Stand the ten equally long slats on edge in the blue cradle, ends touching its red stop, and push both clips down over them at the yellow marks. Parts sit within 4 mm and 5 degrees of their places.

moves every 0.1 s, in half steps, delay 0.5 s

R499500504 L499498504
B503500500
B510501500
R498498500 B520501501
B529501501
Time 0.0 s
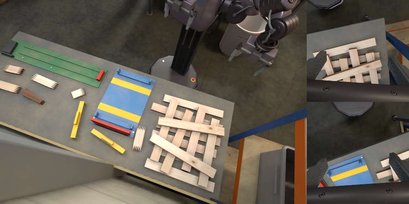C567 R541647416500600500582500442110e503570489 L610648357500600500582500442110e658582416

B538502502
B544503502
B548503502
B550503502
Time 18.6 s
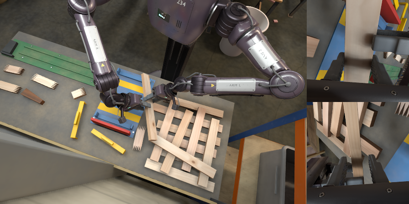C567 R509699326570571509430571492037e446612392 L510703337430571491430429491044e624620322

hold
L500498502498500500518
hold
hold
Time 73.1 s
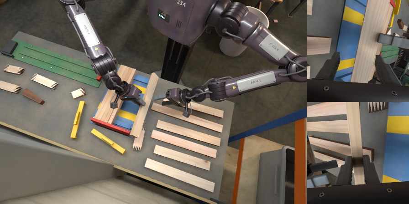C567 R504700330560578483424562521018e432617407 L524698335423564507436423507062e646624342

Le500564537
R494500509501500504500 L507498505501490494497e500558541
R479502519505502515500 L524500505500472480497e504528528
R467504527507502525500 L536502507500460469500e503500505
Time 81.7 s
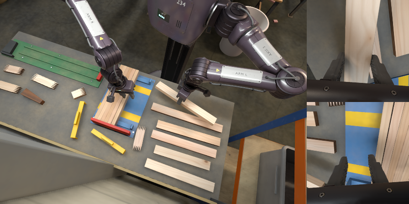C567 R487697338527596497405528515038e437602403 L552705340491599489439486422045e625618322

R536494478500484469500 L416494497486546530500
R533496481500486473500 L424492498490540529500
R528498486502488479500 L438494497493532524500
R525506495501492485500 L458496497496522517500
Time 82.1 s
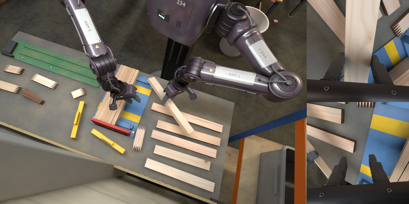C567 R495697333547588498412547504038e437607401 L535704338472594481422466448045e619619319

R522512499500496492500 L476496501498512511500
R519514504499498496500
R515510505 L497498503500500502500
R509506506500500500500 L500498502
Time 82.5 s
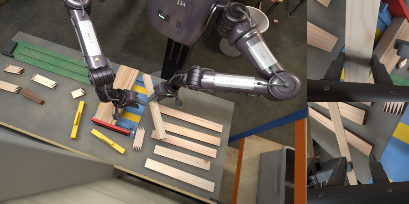C567 R503696327566574506426567493038e442613396 L515703337445582488419443483045e622622321

hold
R498500502 L500498502
hold
hold
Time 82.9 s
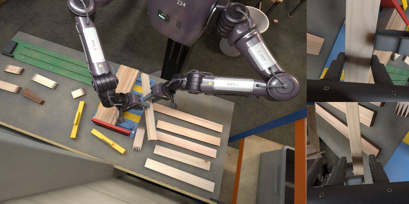C567 R508698326570570509430571491038e446616393 L510702337438578492422438491045e622624321

hold
hold
hold
L501498506
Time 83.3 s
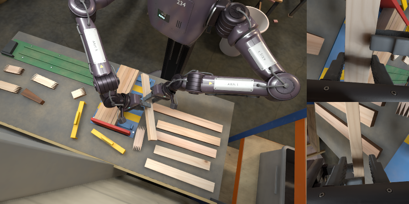C567 R509699326570570509430571491038e446617392 L510702337438578492422438490045e623624322

hold
hold
R501498504500500500462
hold
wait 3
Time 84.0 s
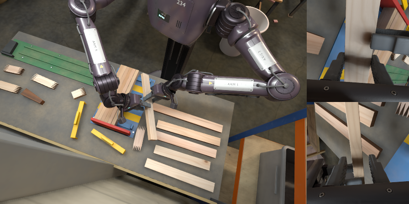C567 R509699326570570509430571491038e446617392 L510702337438578492422438490045e623624322

hold
L500498502500500500517
L500500502
hold
R499498504
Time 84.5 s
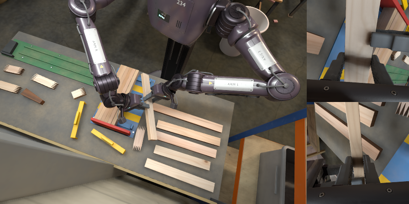C567 R509699326570570509430571491019e446617392 L510702337438578492422438490045e623624322

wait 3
L501496504
L505490505
R497498505498502502500 L515484501500498498500
R493500508499504504500 L526478497499492496500
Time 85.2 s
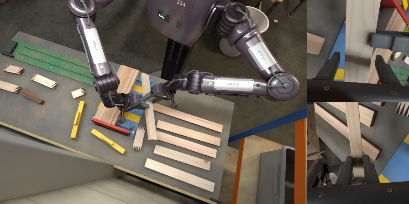C567 R509699326570571509430571491019e446617392 L510703337438578492422438490062e623624322

R489500515498506511500 L536476486502482489500
R482502520498510519500 L544478476504472483493e498476498
R472504524500516527500 L548486465506460478500e483476487
R465506528500518531500 L549494459509454476500e469480480
R463508530501518533500e483476518 L548504455513450473500e456484477
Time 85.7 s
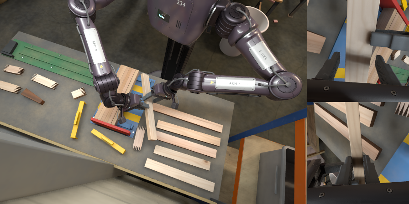C567 R509699326570571508429570491019e446617393 L512701337439579492422438490062e625623322

R465506530501518533500e488474513 L547512453515448472500
R465504530503518532500e499470504 L546520457517450476500
R464508534505520534500 L546528457520450477500
R464504532505520534500 L547530459520450479500
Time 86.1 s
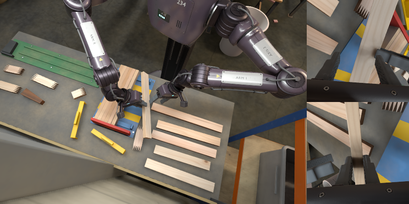C567 R505700330559580502420559497019e441614397 L522697331451585482420448472062e626618323

R464504534507518531500 L545532464523450483500
R466502532506516529500 L540528465521454485500
R470502531508516529500 L537526470520458488500
R477502525507514523500 L530522477517466492500
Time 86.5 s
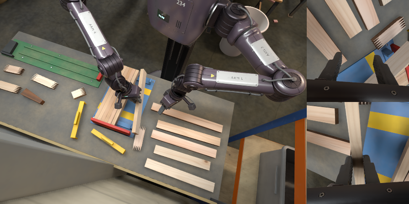C567 R497702336537593496408538510019e438608400 L532699321475595479429468437055e619616319

R483500518505508515500 L519514484513476495500
R490498512504504507500 L509506492507488496500
R495498507 L502502500502496500500
hold
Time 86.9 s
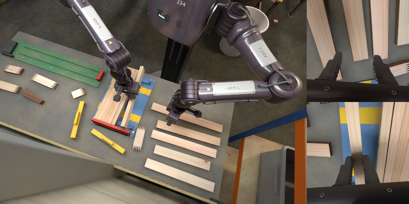C567 R489704342513599496404513525019e440604400 L542706312494599490455489411055e616617318

hold
hold
hold
R500502502 L508502500
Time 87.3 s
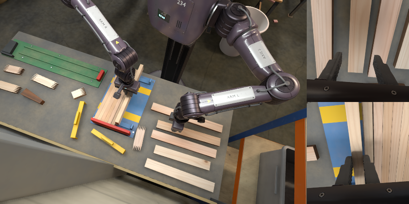C567 R485704346500600500405500532019e442602397 L546710308500600500472500404055e615618317

R500504502 L518510498
R501510504 L534520495
R501516504 L547530490
R501522504 L553542489
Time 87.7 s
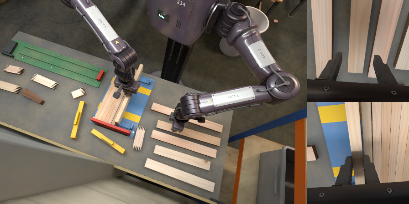C567 R485704346500600500405500532019e442602397 L546710308500600500473500404055e616618318

R500524502 L551550489498500498500
R498526502 L537552492e507508505
R495528503 L522550495
R490524502 L508542498500500500500
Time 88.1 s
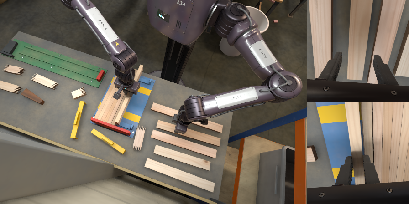C567 R485706346500600500405500532019e442603397 L552714306500600500473500404055e619619319

R488518501 L503534503
R489512498 L501522504
R491506496 L498512502
R493502497
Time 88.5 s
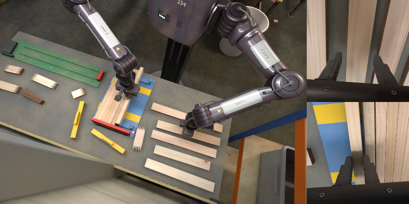C567 R485712346500600500405500532019e443606396 L561724304500600500473500404055e624621322

R496502499 L500500502
R496500499
hold
L498498502
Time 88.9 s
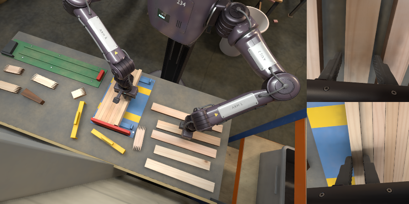C567 R483717345500600500405500532019e443609396 L562732303500600500473500404055e623624322

hold
hold
hold
hold
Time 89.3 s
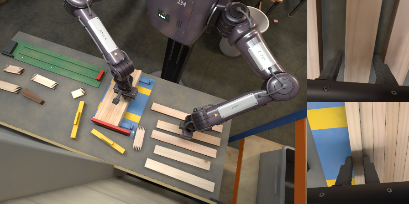C567 R483717345501600500405501532019e443610395 L562733303500600500473500404055e622624321

hold
L498496500
hold
hold
hold
R498498502500500500500
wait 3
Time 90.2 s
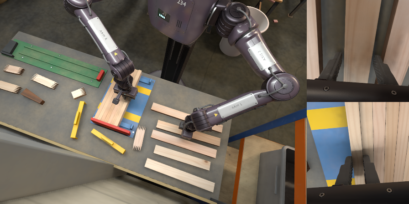C567 R483717345501600500405501532019e443610395 L562732303500600500473500404055e622624321

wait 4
R500498502500500500510 L500498502500500500460
R500498502500500500508 L500498502500500500460
L498498502500500500460
hold
hold
L500498502498500500460
R499498504 L501496504498500500490
